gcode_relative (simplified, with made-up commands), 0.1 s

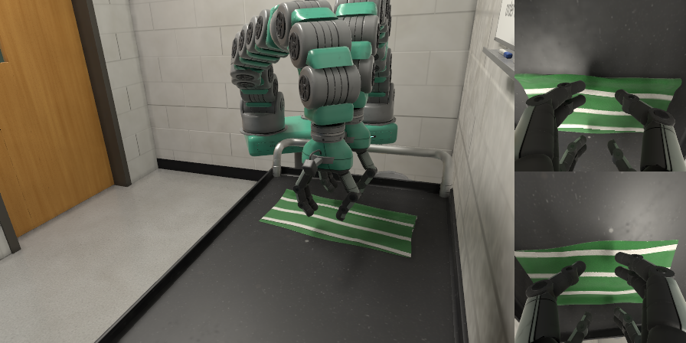R 784 -184 902, -1 0 -100, -61 -79 1, 41, tips 0 -30 145, 12 29 146, -12 29 146. L 692 -113 903, 0 0 -100, 61 79 0, 42, tips 0 30 145, 12 -29 146, -12 -29 147. Camera 1386 -367 1252, -92 8 -39, 11 99 -6

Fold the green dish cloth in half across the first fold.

T1 G91 G1 X0.5 Y3.0 Z-4.5 A0.4 B0.4 C0.4 S41.6
T2 G91 G1 X0.9 Y1.0 Z-4.4 A-0.5 B-0.1 C0.5 S42.2
